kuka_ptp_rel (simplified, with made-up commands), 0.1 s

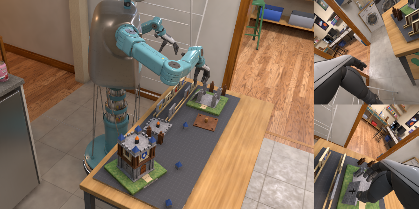R joints 81 54 -83 116 63 -63 37, 472 -180 153, -11 -3 -99, 87 47 -11, 41, tips 15 20 125, 24 78 126, 6 74 126. L joints -4 36 1 144 26 -93 28, 353 284 107, -4 0 -100, -100 0 4, 96, tips 15 12 123, 21 -106 124, 4 -106 125. Torso joints 337. Base. Camera 14 -1700 1059, 12 81 -57, 99 -10 7

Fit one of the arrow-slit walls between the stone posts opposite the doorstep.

R: PTP_REL {A1 0.57, A2 -1.75, A3 -0.35, A4 -1.04, A5 -1.07, A6 -3.65, A7 6.34}
R: GRIP(23.6)
R: SET_thumb({thumb_x 0.0, thumb_y 2.4, thumb_z 0.0})
R: SET_index({index_x 0.0, index_y -3.1, index_z 0.0})
R: SET_middle({middle_x 0.0, middle_y -0.9, middle_z 0.0})
L: PTP_REL {A1 -0.05, A2 -0.02, A3 -0.03, A4 -0.03, A5 -0.06, A6 0.07, A7 -0.01}
